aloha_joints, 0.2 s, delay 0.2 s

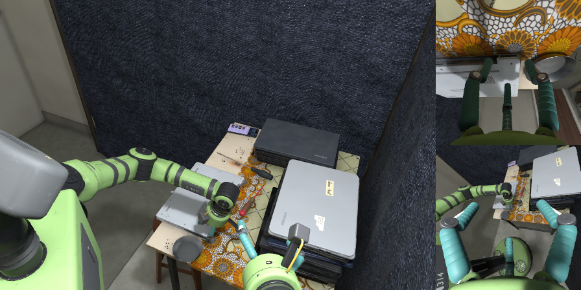R joints 50 32 -12 126 -90 88 -8, 429 -56 464, 27 85 -45, 96 -26 9, 102. L joints 49 42 -68 85 -122 98 18, 442 297 42, -19 24 -95, -39 -91 -15, 64. Torso joints 713. Camera 242 -349 994, 26 72 -64, 94 -34 0
[0.861, 0.737, -1.195, 1.484, -2.130, 1.703, 0.312, 0.62, 0.876, 0.555, -0.209, 2.202, -1.573, 1.531, -0.138, 1.00, 0.713]

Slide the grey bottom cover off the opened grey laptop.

[0.851, 0.730, -1.201, 1.466, -2.140, 1.683, 0.307, 0.62, 0.876, 0.555, -0.208, 2.202, -1.572, 1.531, -0.138, 1.00, 0.713]
